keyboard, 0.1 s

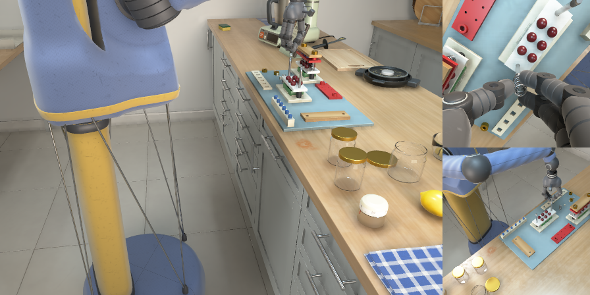R 299 395 1592, 0 100 0, -76 1 -65, 4, tips 0 -13 177, 15 13 178, -15 14 178. Base. Camera 1518, 0 48 87, 100 0 0

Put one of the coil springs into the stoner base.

> f4 x4
